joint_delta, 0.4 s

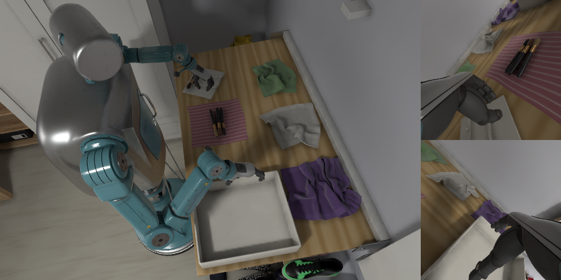R joints 10 21 -17 128 9 -92 26, 420 -210 952, 0 0 -100, 100 0 0, 96, tips 15 -12 123, 21 106 124, 4 106 125. L joints -14 45 4 110 50 -58 -12, 357 376 850, -9 3 -100, -93 36 10, 27, tips 15 -26 124, 21 -68 125, 4 -67 125. Torso joints 390. Base. Camera 318 -638 1915, 1 55 -84, 98 -18 -11

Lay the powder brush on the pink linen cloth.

Rt500500500i500500500m500500500 L464576543410660528331501t500500500i500501500m500499500
